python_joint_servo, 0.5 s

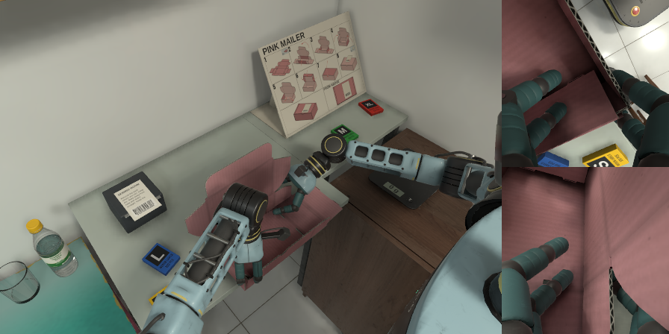R joints 22 47 -33 86 109 -58 -6, 504 -166 885, 22 83 -51, 96 -8 28, 30, tips 19 -23 131, 19 23 131, -19 23 131, -19 -21 130. L joints 65 18 -79 95 67 -96 35, 420 18 902, -2 3 -100, -79 62 3, 44, tips 19 30 131, 19 -30 131, -19 -27 130, -19 31 131. Torso joints 729. Base. Camera 135 288 1639, 49 -49 -72, -72 -70 -1
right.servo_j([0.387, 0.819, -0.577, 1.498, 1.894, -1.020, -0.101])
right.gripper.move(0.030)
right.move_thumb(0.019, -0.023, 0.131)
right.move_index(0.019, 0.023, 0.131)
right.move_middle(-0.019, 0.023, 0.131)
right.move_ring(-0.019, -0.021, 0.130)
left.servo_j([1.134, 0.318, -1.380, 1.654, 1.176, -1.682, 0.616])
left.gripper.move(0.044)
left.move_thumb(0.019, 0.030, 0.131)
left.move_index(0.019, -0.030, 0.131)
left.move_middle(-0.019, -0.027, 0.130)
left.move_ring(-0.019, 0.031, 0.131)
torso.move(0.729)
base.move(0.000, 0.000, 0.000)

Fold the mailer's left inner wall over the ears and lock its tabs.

right.servo_j([0.388, 0.795, -0.591, 1.464, 1.880, -1.019, -0.130])
right.gripper.move(0.027)
right.move_index(0.019, 0.020, 0.131)
right.move_middle(-0.019, 0.022, 0.131)
right.move_ring(-0.019, -0.056, 0.132)
left.servo_j([1.140, 0.304, -1.375, 1.609, 1.181, -1.671, 0.573])
left.gripper.move(0.029)
left.move_thumb(0.018, 0.017, 0.128)
left.move_index(0.019, -0.031, 0.131)
left.move_middle(-0.019, -0.019, 0.129)
left.move_ring(-0.019, 0.023, 0.130)
torso.move(0.728)
base.move(0.000, 0.000, -0.001)
